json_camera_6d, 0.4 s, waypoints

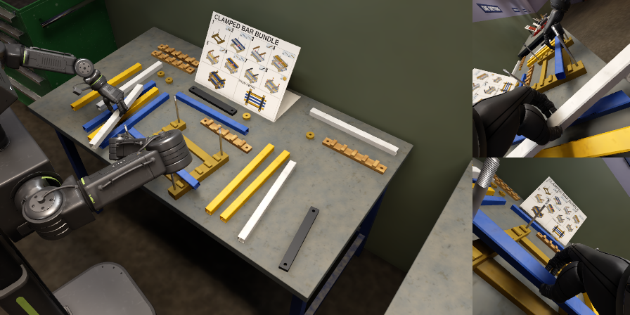R -259 -10 1496, 20 51 84, 68 -69 25, 20, tips 13 23 104, 20 56 105, 6 56 105, -9 36 47, -19 35 43. L -452 -171 1644, 2 66 75, -94 -23 24, 20, tips 12 -24 104, 19 -57 105, 5 -57 105, -9 -36 47, -19 -35 43. Base. Camera 1190, -2 -66 -75
{"right": {"position": [-0.259, -0.010, 1.496], "rotation": [-0.701, -0.521, 0.487, 0.683, -0.686, 0.251], "gripper": 0.020, "thumb": [0.013, 0.023, 0.104], "index": [0.020, 0.056, 0.105], "middle": [0.006, 0.056, 0.105], "ring": [-0.009, 0.036, 0.047], "little": [-0.019, 0.035, 0.043]}, "left": {"position": [-0.452, -0.171, 1.644], "rotation": [-0.332, 0.712, -0.619, -0.943, -0.234, 0.236], "gripper": 0.020, "thumb": [0.012, -0.024, 0.104], "index": [0.019, -0.057, 0.105], "middle": [0.005, -0.057, 0.105], "ring": [-0.009, -0.036, 0.047], "little": [-0.019, -0.035, 0.043]}, "base": [0.000, 0.000, 0.000]}

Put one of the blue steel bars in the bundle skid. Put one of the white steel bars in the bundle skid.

{"right": {"position": [-0.262, -0.010, 1.497], "rotation": [-0.694, -0.512, 0.506, 0.679, -0.699, 0.223], "gripper": 0.005, "thumb": [0.014, 0.040, 0.099], "index": [0.019, 0.047, 0.103], "middle": [0.005, 0.047, 0.102], "ring": [-0.009, 0.036, 0.047], "little": [-0.018, 0.035, 0.042]}, "left": {"position": [-0.453, -0.172, 1.643], "rotation": [-0.332, 0.713, -0.618, -0.943, -0.235, 0.235], "gripper": 0.005, "thumb": [0.014, -0.041, 0.099], "index": [0.019, -0.048, 0.103], "middle": [0.004, -0.048, 0.102], "ring": [-0.009, -0.036, 0.047], "little": [-0.018, -0.035, 0.042]}, "base": [0.000, 0.000, 0.000]}
